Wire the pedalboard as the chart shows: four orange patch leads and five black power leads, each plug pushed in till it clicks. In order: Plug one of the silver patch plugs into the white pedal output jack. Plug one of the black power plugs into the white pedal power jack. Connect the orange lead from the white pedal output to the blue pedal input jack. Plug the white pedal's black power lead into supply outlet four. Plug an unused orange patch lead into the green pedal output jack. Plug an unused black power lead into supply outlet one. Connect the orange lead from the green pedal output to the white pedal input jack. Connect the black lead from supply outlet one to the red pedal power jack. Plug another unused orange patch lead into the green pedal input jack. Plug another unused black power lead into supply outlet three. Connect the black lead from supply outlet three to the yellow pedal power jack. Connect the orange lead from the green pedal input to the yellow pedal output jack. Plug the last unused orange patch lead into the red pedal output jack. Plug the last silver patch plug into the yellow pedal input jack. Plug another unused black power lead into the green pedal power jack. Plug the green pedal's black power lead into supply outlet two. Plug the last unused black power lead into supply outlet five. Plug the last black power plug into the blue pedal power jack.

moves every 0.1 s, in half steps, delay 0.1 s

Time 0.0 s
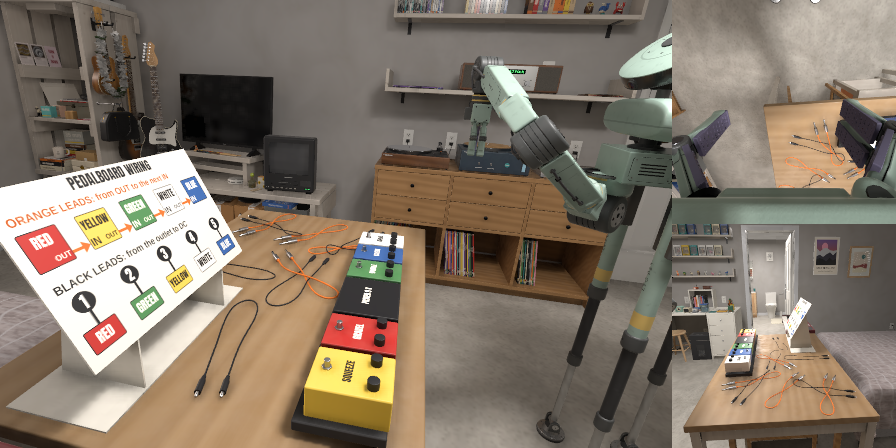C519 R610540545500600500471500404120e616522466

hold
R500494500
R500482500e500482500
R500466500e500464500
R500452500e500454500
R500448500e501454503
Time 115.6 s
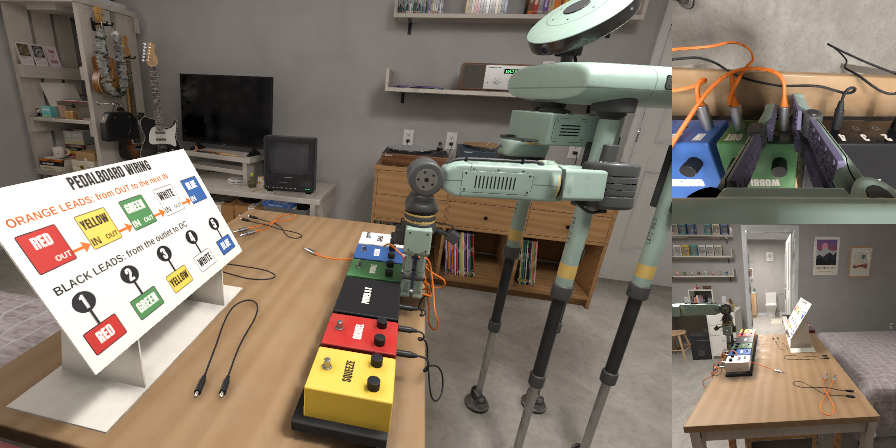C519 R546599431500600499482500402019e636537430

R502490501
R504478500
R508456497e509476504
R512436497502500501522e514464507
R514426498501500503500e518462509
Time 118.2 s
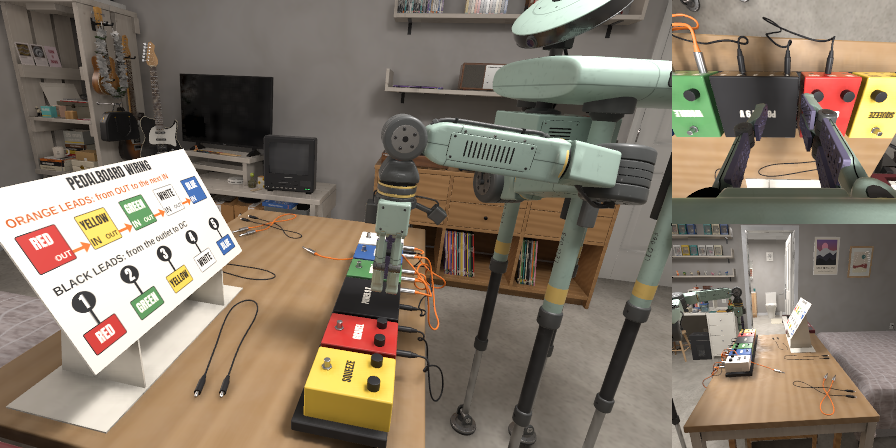C519 R524577397498600500482500402040e617527402

B530532499
B525527500
B519521500
B513514500
B507507500
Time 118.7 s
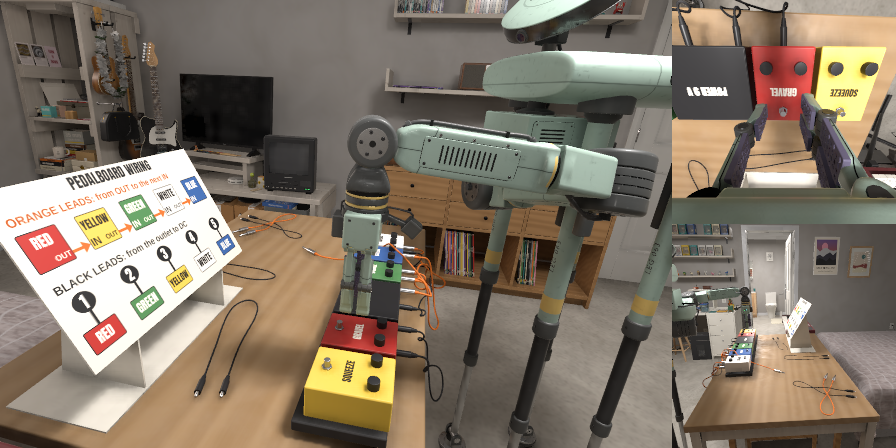C519 R512577381498600500481500402041e603527384

hold
hold
hold
hold
R490502498500490500500
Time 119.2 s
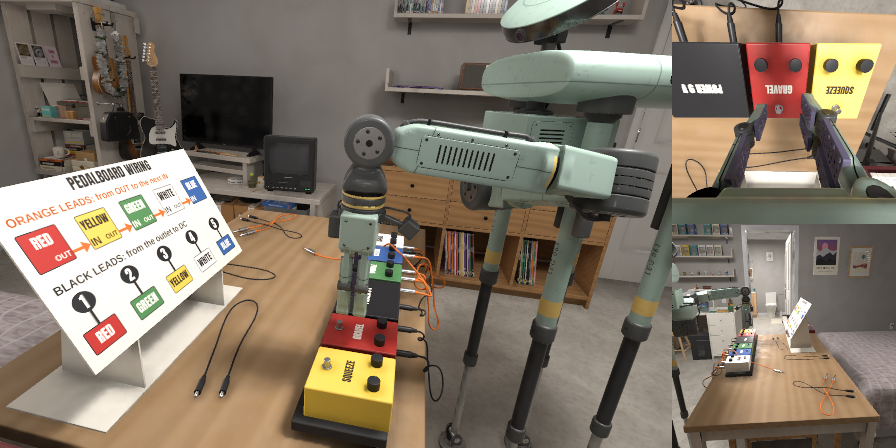C519 R511577381498600500481500402041e602527383

R479504497500478500503
R461508493500460500500
R447512491500446500500e446492501
R432516486501430498500e431490505
R425516485500424500500e423490508
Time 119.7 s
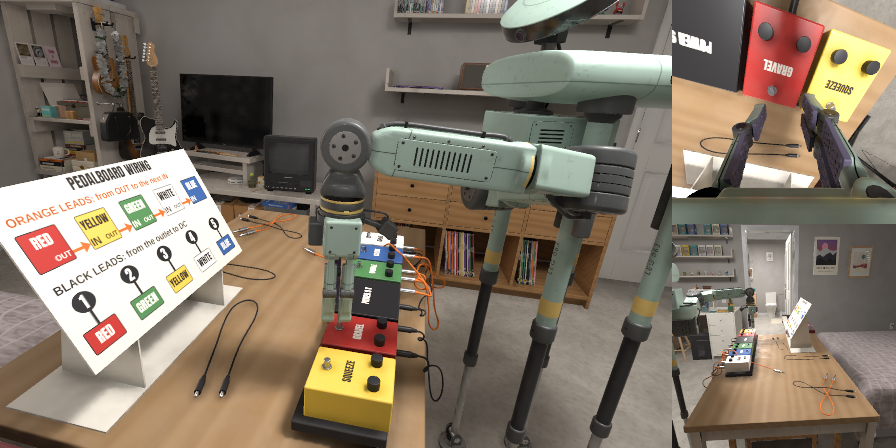C519 R501579379499600500515500401043e594526383

R424514484498420499500
R424510484498418499500
R424508484500420500500
R424506484499420502500e421498522
R421504485499418502500
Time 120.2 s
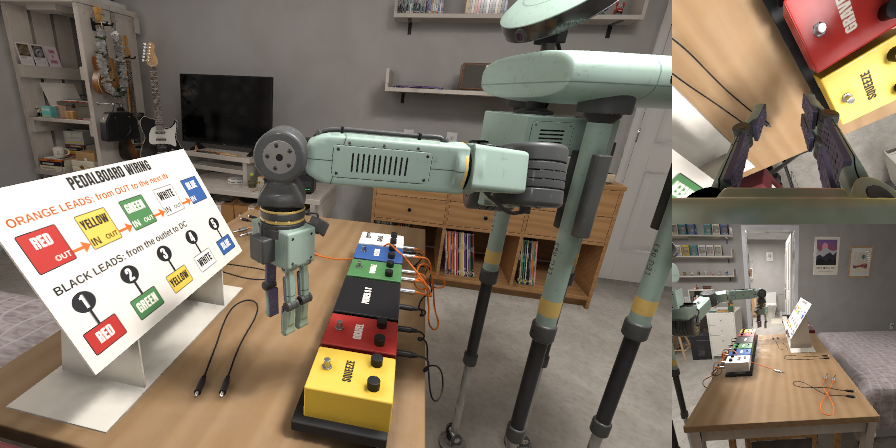C519 R481582374500600500578500437043e573526386

R423500486499422502500
R429508486499428502500
R442518488497438501500
R460532490497458501500e453516520
R476546495499474502500e476518509
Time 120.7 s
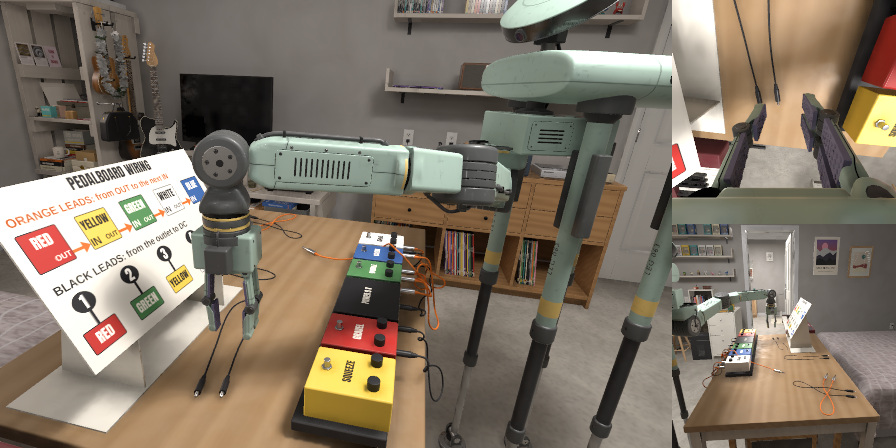C519 R463584371500600500600500497043e552529394

R488550497499488502500
R496548498
R500538500
R503526499
R501512498
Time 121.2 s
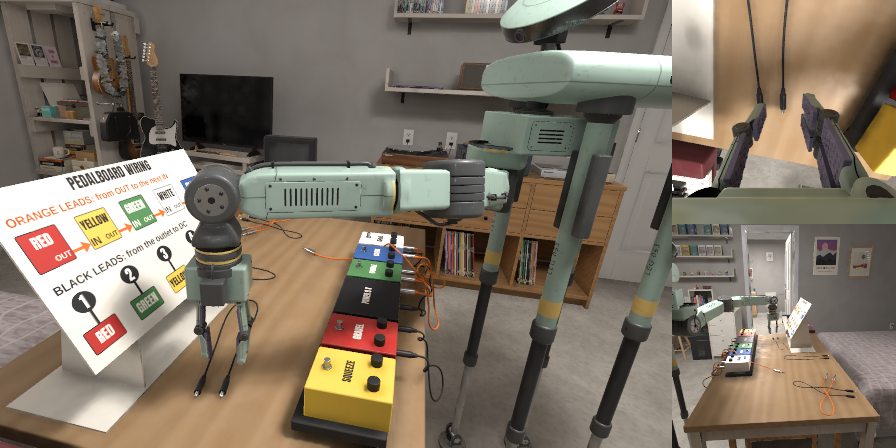C519 R461596370500600500600500504044e548534394

hold
hold
hold
R498504504500500500481
R497510505
R497524505
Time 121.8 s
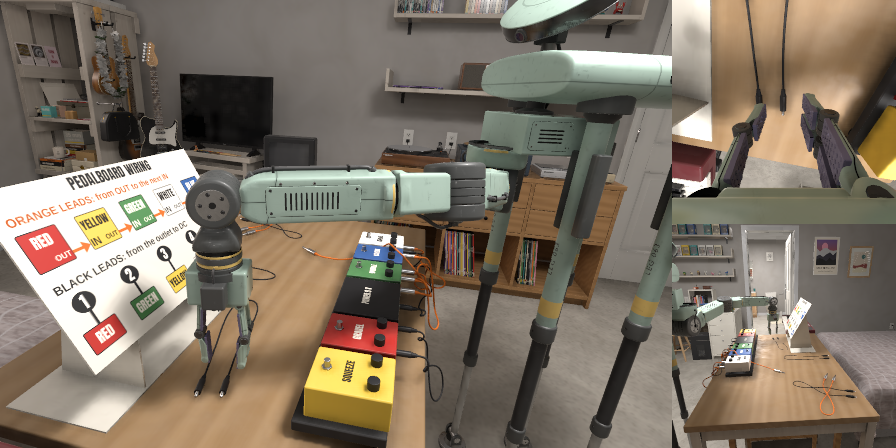C519 R461598371500600500600500504042e549535394

R498536504
R499544502501502498500
R500544500e497516501
R500534500
R500522500
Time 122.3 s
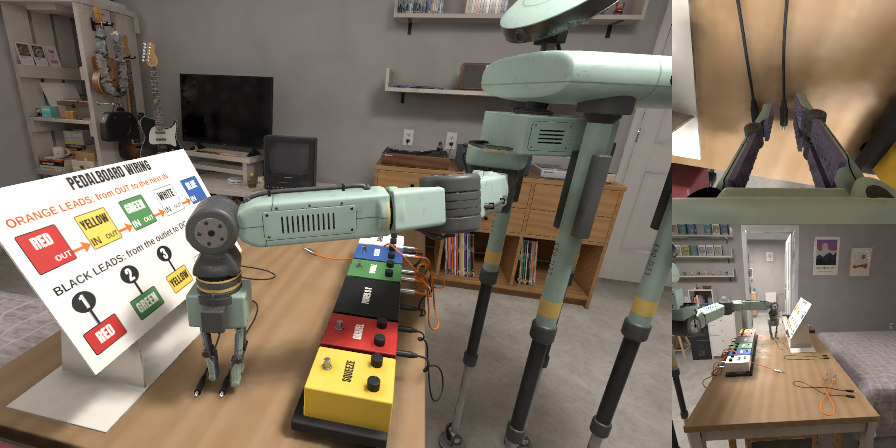C519 R461608371501600500600499503025e548540394

R500512500
hold
hold
R500500500500500500476
R500500500
hold
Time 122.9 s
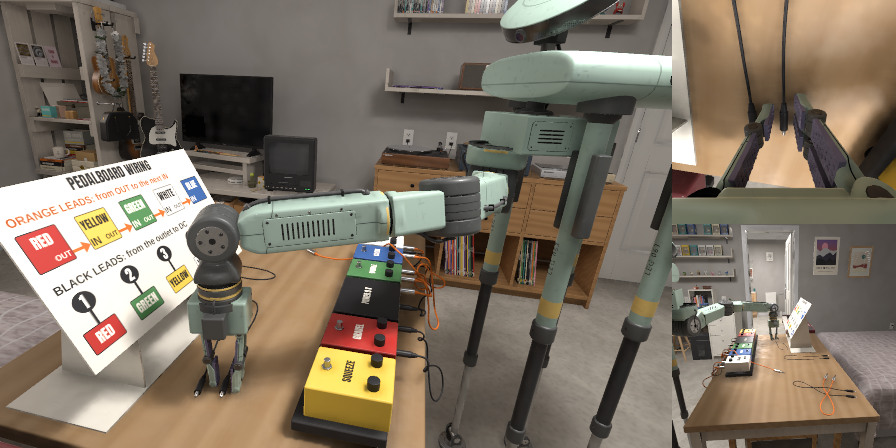C519 R461610371501600500600499503024e548541394

hold
hold
hold
hold
hold
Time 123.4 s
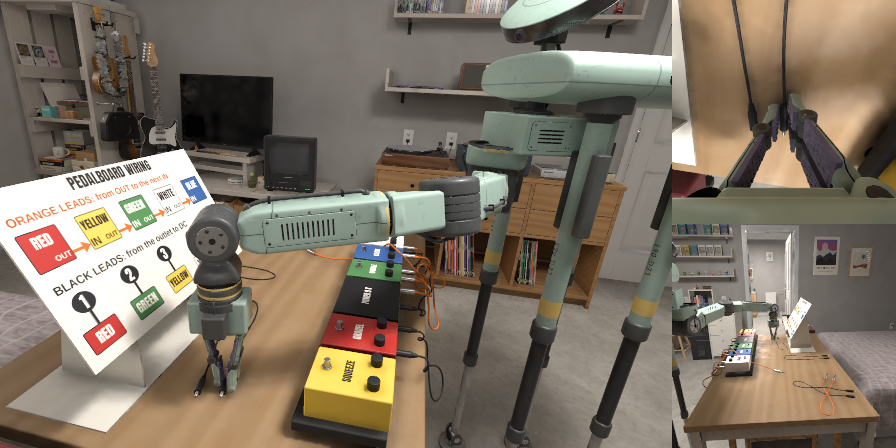C519 R461610371501600500600499503010e548541394

hold
hold
hold
Re504514497
Re504526495
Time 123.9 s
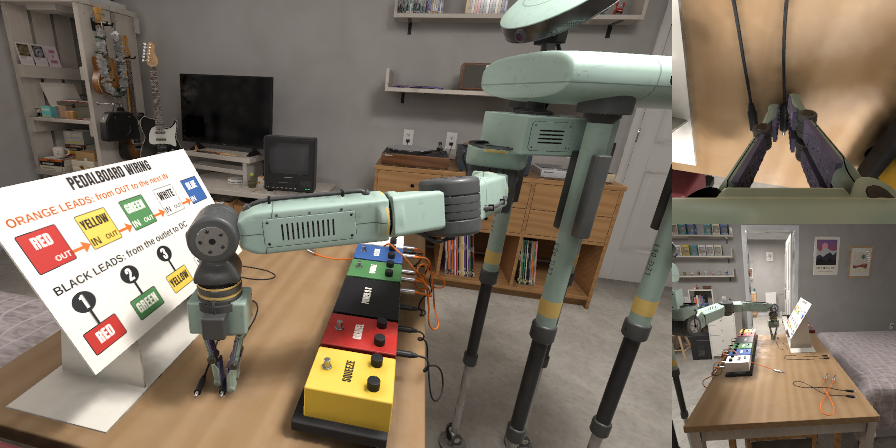C519 R461610371501600500600499503010e548541394

R500498500
R500488500
R500470500
R500450500
R500434500
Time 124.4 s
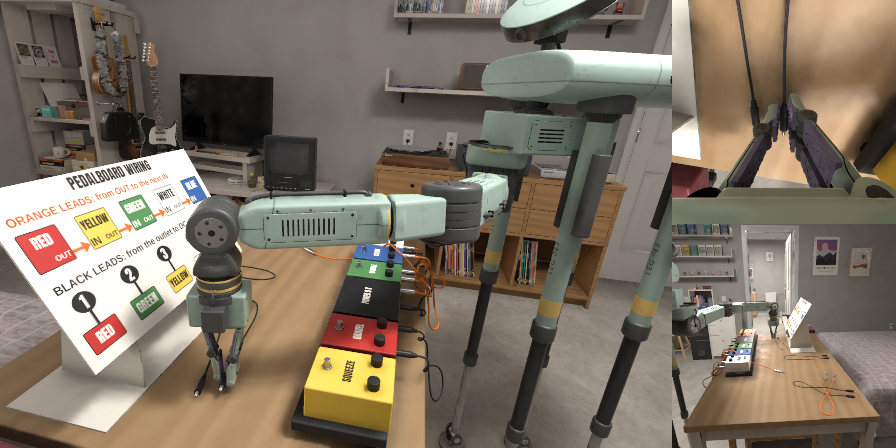C519 R461606371501600500600499503010e548543393

R500420500
R502414501e502456510
R509418504502504501500e506452505
R521426508500512500500e523456498
R542446515500524500500e549466481
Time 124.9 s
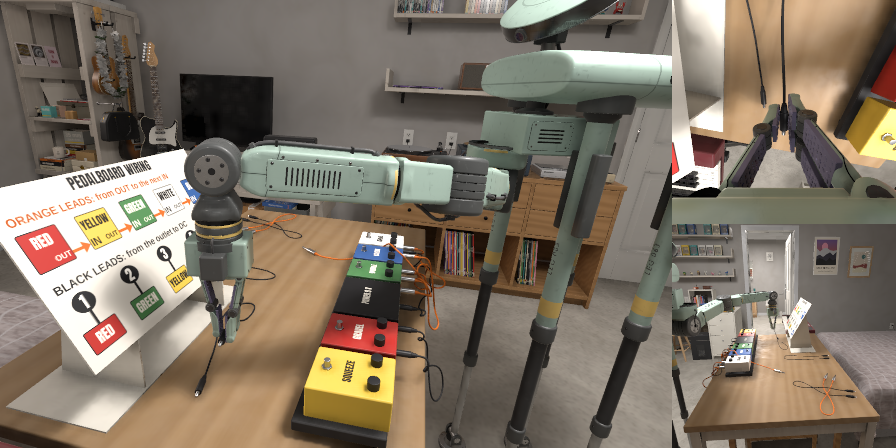C519 R462585372500600500600500501010e549533394

R564466524500536500500e573476468
R585486531501546498500e598486462
R602496537503554499500e605492461
R605500540503558499500e606496468
R607500539504560497500e609500476
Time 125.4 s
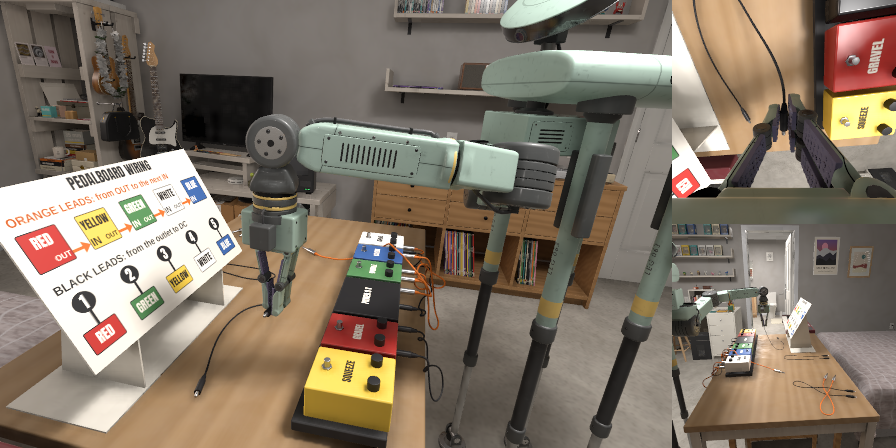C519 R482578379499600499593501463010e570527386

R607502539504560497500e601504483
R605502540503558499500e598508489
R607502541501560498500e600510494
R603500540501558498500e593514500
R606502539502560496500e593518504
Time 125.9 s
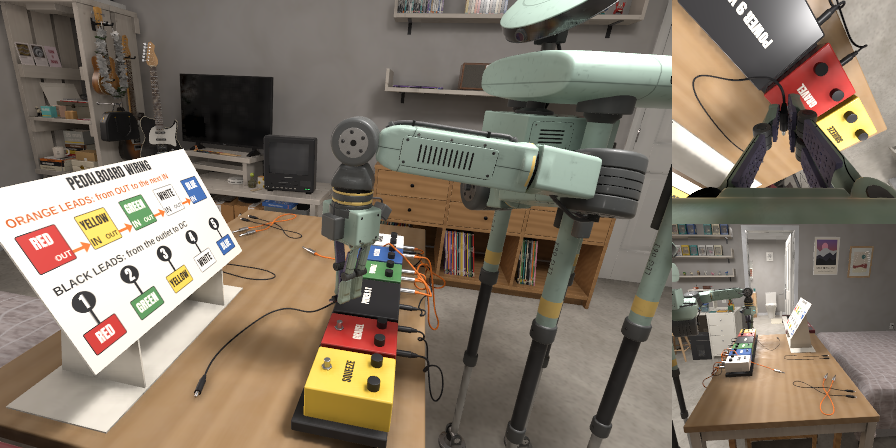C519 R510578390499600499560500420010e598527382

R607500539504560497500e595522509
R607500541503560499500e597526515
R605502540501558498500e595518523
R598502537501554498500e590496534
R587504532504548497500e581500534
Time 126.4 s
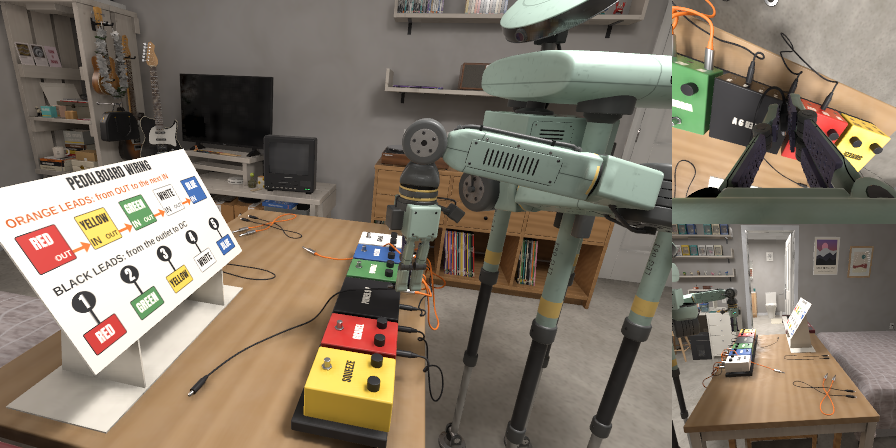C519 R538578401499600499511499401010e624532386

R570510526503540499500e565522526
R552522520503530499500e543556511
R532534513501518498500e519576498
R514546507501510498500e503578493
R504552502e494572493
